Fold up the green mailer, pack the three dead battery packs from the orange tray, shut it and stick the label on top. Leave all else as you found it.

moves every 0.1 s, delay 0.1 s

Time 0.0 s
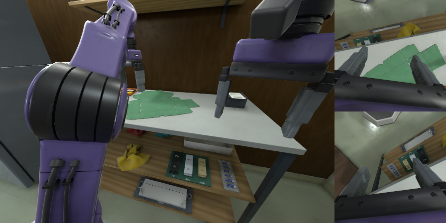C526 R536529295500600500420500560094e548516224 L465529359500600500420500560094e472515286 E536526

hold
R500499500 L500499500
R500496500e500496500 L500496500e500496500
R500492500e500492500 L500492500e500492500
R500488500e500487499 L500488500e501487500
R500484499e500483500 L500484499e501483500
R500479500e500479500 L500479500e500479500
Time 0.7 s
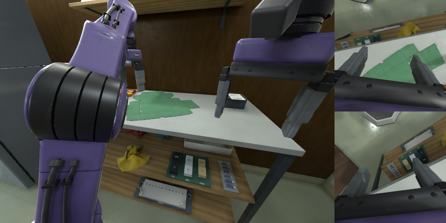C526 R536528295500600500420500560094e548516224 L465529359500600500420500560094e472515286 E536526

R500475500e500476501 L500475500e499476500
R500471500e500476503 L500471500e497474501
R500468500e499477506 L500468500e494474502
R500471500e499476504 L500471500e496474501
R500473500e500476502 L500473500e498474501
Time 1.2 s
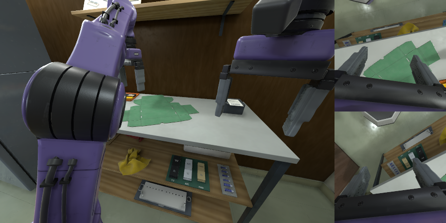C526 R536527295500600500420500560094e548517225 L465528359500600500420500560094e471515286 E536526

R500475500e500475500 L500475500e500475500
R500474500e500475500 L500474500e500475500
R500474500e500475500 L500474499e500475500
R500474500e500475500 L500474500e499475500
R500475500e500475500 L500475500e500475500
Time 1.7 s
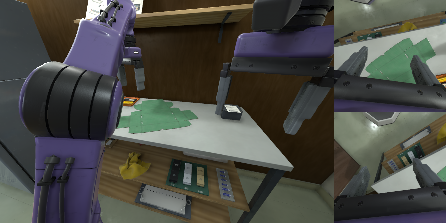C526 R536527295500600500420500560094e548516226 L465528359500600500420500560094e470514287 E536526

R500475500e500475500 L500475500e500475500
R500476500e500475499 L500476500e501475499
R500476500e500474499 L500476500e501475499
R500475499e500475500 L500475500e500475500
R500474499e500476500 L500475499e500475500
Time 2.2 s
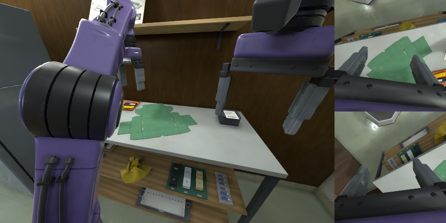C526 R536527295500600500420500560094e548516225 L465528359500600500420500560094e470514287 E536526

R500475500e500476500 L500475500e500476500
R500476500e500475499 L500476500e501475499
R500475500e500475500 L500475500e500475500
R500475500e500475500 L500475500e501475500
R500474500e500475501 L501474499e500475500
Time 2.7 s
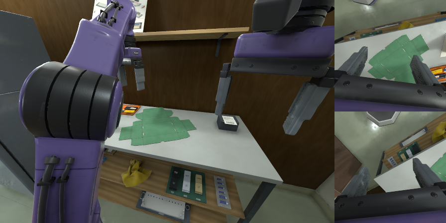C526 R536527295500600500420500560094e548517225 L465528359500600500420500560094e470515287 E536526

R500476500e500475500 L500475500e501475500
R500475500e500475500 L500475500e500475500
R500475500e500475500 L500475500e499475500
R500474500e500475500 L500474500e499475500
R500475500e500475500 L500474500e500475500
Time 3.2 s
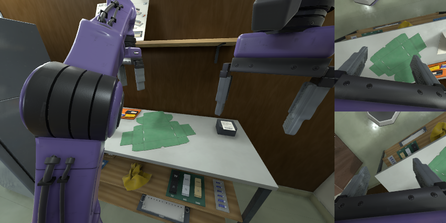C526 R536527295500600500420500560094e548517225 L465528359500600500420500560094e470515287 E536526

R500475500e500474499 L500475500e501475500
R500475500e500474499 L500476500e501475499
R500473499e500475500 L500474499e500474500
R500474499e500475500 L500474499e500475500
R500475500e500475500 L500475500e500475500
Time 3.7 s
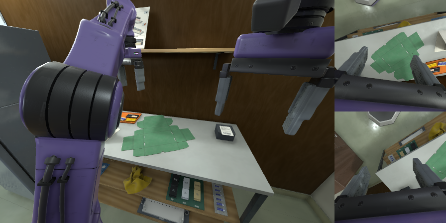C526 R536527295500600500420500560094e548516225 L465528359500600500420500560094e470514287 E536526

R500475500e500475500 L500475500e500475500
R500475500e500475499 L500476500e501475500
R500478500e500474498 L501477500e503476499
R500482500e501473494 L500481500e507477498
R501486500e501478495 L500486500e506481498
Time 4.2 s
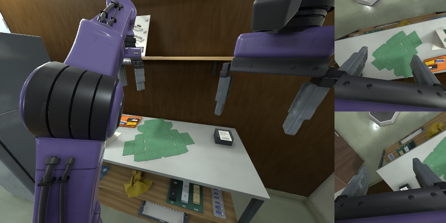C526 R536527295500600500420500560094e548517225 L465528359500600500420500560094e471515286 E536526

R501490500e501486497 L500490499e503488498
hold
L500498500
hold
hold
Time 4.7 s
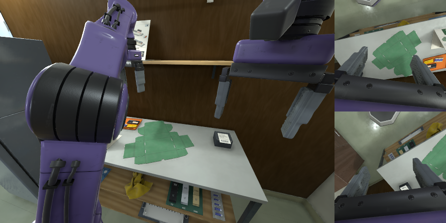C526 R536529295500600500420500560094e548516224 L465529359500600500420500560094e472515286 E536526

hold
R500499499 E499501
E489513
E470537
E451561
E444569
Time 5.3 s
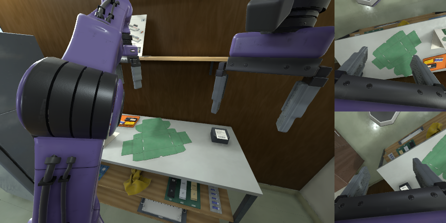C529 R534527297500600500417500556094e548515226 L459528358500600500418500557094e470514285 E534529

E456554
hold
hold
hold
hold
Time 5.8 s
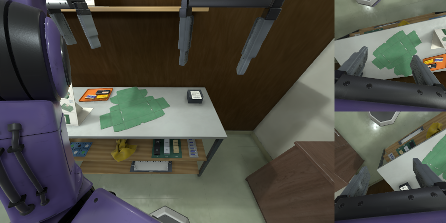C544 R519522305500600500408500538094e548510239 L434523349500600500408500539094e459509280 E522544

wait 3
R502501501
R507503503499500501500
R516507508498500502500e515501506
R528512513496499504500e526502511
R540519519495499505500e538505515
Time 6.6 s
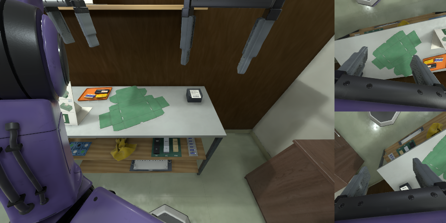C544 R521523306499600499408500538094e550510240 L433523349500600500408500538094e459509280 E522544

R552527524495499506500e547509518
R561537528495498507500e556515519
R568547529496498507500e562522520
R573557529497497507500e568531519
R578567528498497507500e571539516
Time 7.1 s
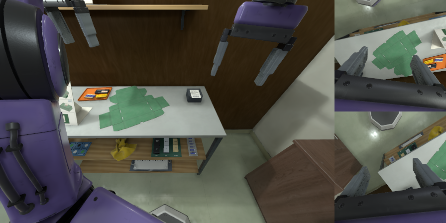C544 R544537316490599491407494536094e571515247 L433523349500600500408500538094e459509280 E522544

R581576525500498506500e571547511
R582583519502499504500e569553504
R581587513504499502500e565558495
R579587506505499500500e558559488
R577584499506500498500e551558481
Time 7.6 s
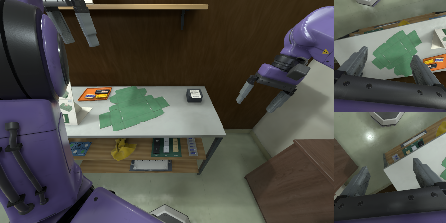C544 R580571327481598490407485533094e603537251 L433523349500600500408500538094e458509280 E522544

R572579492506500496500e543555475
R567572487506501495500e535548472
R559562484505501493500e527541471
R551551483505501493500e521534472
R540539484504500493500e515526476
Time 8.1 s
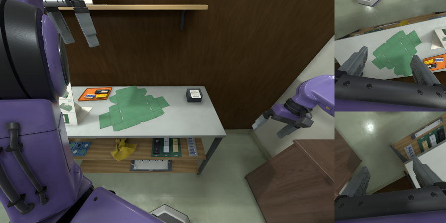C544 R614609323487599499406488532094e623563238 L433523349500600500408500538094e458509280 E522544

R529527487502500495500e509516483
R517516492501500496500e505510489
hold
hold
hold
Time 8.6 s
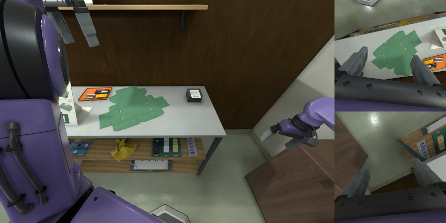C544 R624618318493600502405493531094e626568233 L433523349500600500408500538094e458509280 E522544

hold
B500500503
B500500510
B500500521
L498500500 B500500531
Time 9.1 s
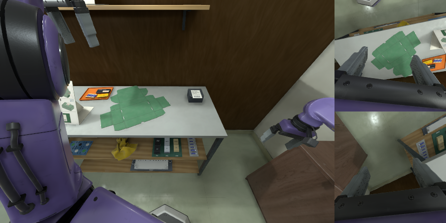C544 R624618318493600502405493532094e626568232 L433523349500600500408500538094e459509280 E522544

R498499501 B500500541
B500500550
R499500501 B500500558
R499500501 L499500499 B500500565
B500500571
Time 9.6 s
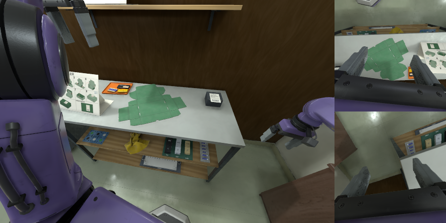C544 R624618319493600502405493532094e625568234 L433523349500600500408500538094e458509280 E522544

L498500499 B500500576
B500500579
R499499500 B500500582
B500500582
B500500582
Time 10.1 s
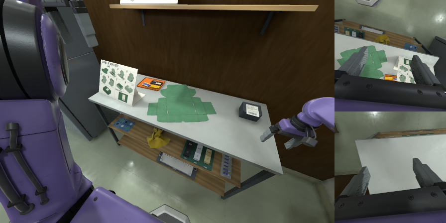C544 R624618319494600502405493532094e626568234 L433523348500600500408500538094e458509280 E522544

B500500580
B500500577
B500500572
B500500566
R501500499 B500500559
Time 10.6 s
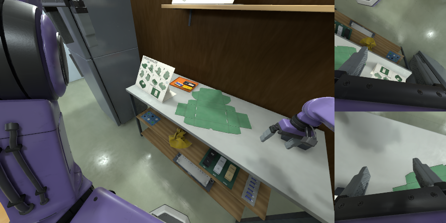C544 R624618319494600502405493532094e626568230 L433523348500600500408500538094e460509280 E522544

L501499500 B500500550
B500500542
R501500499 L502500500 B500500532
R501500499 B500500523
B500500512
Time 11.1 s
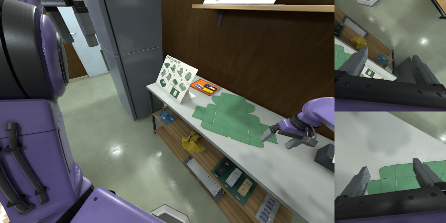C544 R624618319494600502405493532094e626568233 L433523349500600500408500538094e459509280 E522544

R502500498 L502499500 B503500504
B512500499
B524500499
R501502504 B536500499
B547500499
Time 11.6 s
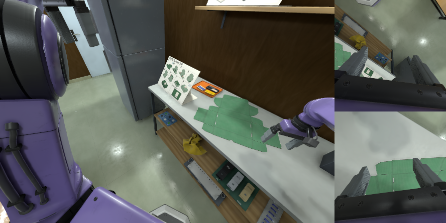C544 R624618319494600503405493532094e626568233 L433522349500600501408500538094e458509280 E522544

B556500499
B562500500
B565500500
B566500500
B563500499
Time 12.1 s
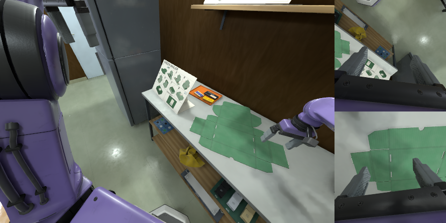C544 R624618318494600502405493532094e626568233 L433523349500600500408500538094e458509280 E522544

B558500499
B551500500
B541500500
B529500500
B517500500
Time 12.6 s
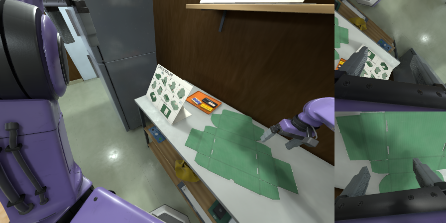C544 R624619318493600502405493532094e625568231 L433523349500600500408500538094e457509277 E522544

B506500496
B500500483
B499500465
R502500498 L502499499 B499500454
R503502499 B500500456
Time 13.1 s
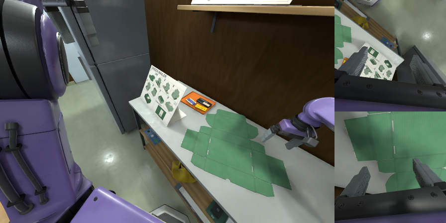C544 R624618318494600502405494532094e626568236 L433523349500600500408500538094e458509280 E522544

B500500470
hold
R496498501 L495501499
hold
hold
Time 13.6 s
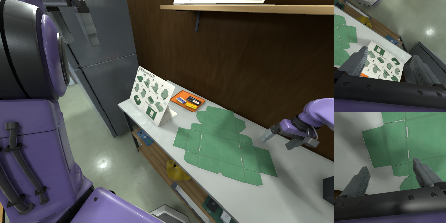C544 R624618318494600502405493531094e626568233 L433523349500600500408500538094e459509280 E522544

hold
hold
hold
R499499500
hold
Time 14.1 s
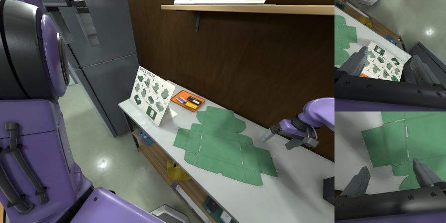C544 R624618318493600502405493532094e626568233 L433523349500600500408500538094e458509280 E522544

hold
hold
E499500
E486500
E460500
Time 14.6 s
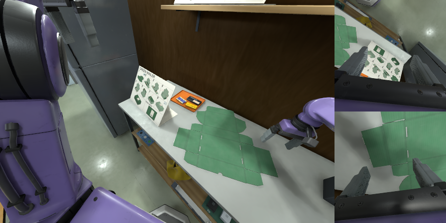C544 R624618319494600502405493531094e626568234 L433523349500600500408500538094e458509280 E522544

E433500
E419500
E427500
hold
hold
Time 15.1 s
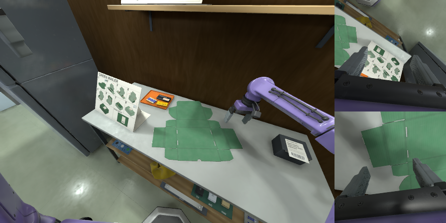C544 R588618355493600500400493499094e618568275 L398523321500600500400500506094e444509264 E503544

hold
hold
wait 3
L500500500
L501502502
L505505507499501500500
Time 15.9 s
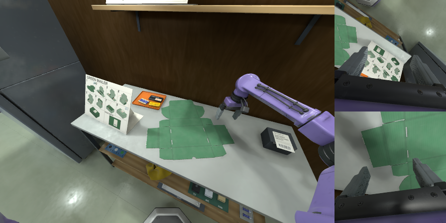C544 R582618359493600500400493494094e615568281 L394523316500600500400500501094e443509262 E500544

L510511514498502499500
L516517522497504499500e501503507
L522524529496505499500e501504509
L528531534495506499500e502505512
L535538538494507498500e503507516
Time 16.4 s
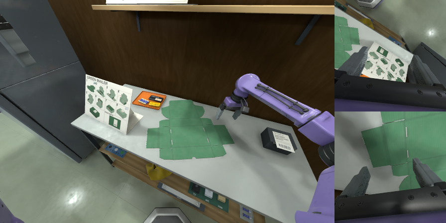C544 R582618359493600500400493494094e615568281 L400530325501600496400501506094e444510264 E500544

L542545541493508498500e504509518
L550552542493509498500e505511519
L558558541493511498500e507512520
L566563537493513497500e508513520
L574567533493514497500e508515521
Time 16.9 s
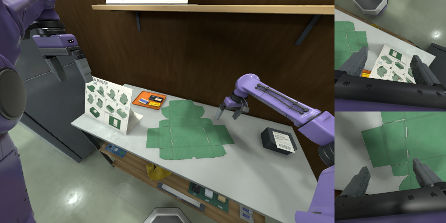C544 R582618359493600500400493494094e615568281 L422553343502599484402505519094e446515272 E500544

L578571525493514497500e507516521
L576574514492511498500e504518522
L560576500488506501500e495519523
L543573489486501506500e485520526
L531566483487498509500e477521526
